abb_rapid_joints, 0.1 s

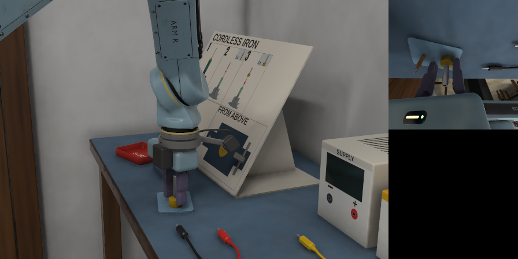R joints -15 51 27 106 -48 39 -139, 477 280 25, -1 0 -100, 26 -96 0, 31. Torso joints 512. Camera 258 -509 359, 29 92 -26, 95 -30 0
MoveAbsJ [-15.1,50.9,26.6,105.7,-48.4,38.8,-138.9], vmax, fine, tool0;
g_MoveTo 31.0;
Set_torso [511.9];

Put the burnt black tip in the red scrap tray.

MoveAbsJ [-13.4,47.5,28.9,106.1,-47.3,42.1,-141.6], vmax, fine, tool0;
